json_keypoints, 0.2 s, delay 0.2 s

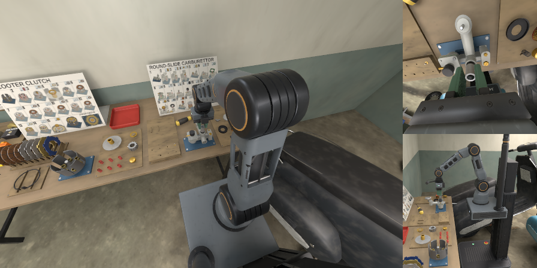R 434 13 130, 0 0 -100, -2 -100 0, 21. Base. Head -17 54. Camera 10 145 650, 57 -17 -80, -29 -96 0
{"arm": {"points": [433.4, 12.0, 249.8, 434.3, 33.0, 129.9, 433.4, -7.9, 129.7]}, "base": [0.0, 0.0, 0.000], "head": [-0.295, 0.935]}

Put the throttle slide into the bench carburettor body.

{"arm": {"points": [433.3, 11.0, 247.2, 434.0, 25.7, 127.3, 433.4, -2.3, 127.2]}}
